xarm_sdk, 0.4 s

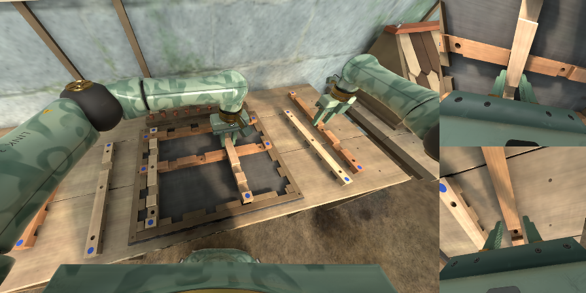R 627 -421 20, 0 0 -100, 23 -97 0, 43. L 504 -30 37, -3 0 -100, -24 97 0, 27. Base. Head 0 54. Camera 182 0 453, 59 0 -81, 0 -100 0
right.set_servo_cartesian([626.5, -420.7, 20.1, 179.9, 0.1, 13.3])
right.set_gripper_position(329)
left.set_servo_cartesian([503.9, -29.8, 36.8, 179.8, -1.7, -166.2])
left.set_gripper_position(212)
base.move(0.0, 0.0, 0.0)
head.move(0.0, 54.0)

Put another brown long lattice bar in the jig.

right.set_servo_cartesian([626.0, -420.8, 10.0, 179.8, 0.0, 13.3])
left.set_servo_cartesian([503.3, -29.0, 28.6, 179.8, -1.7, -166.3])
left.set_gripper_position(0)
head.move(-0.2, 54.2)
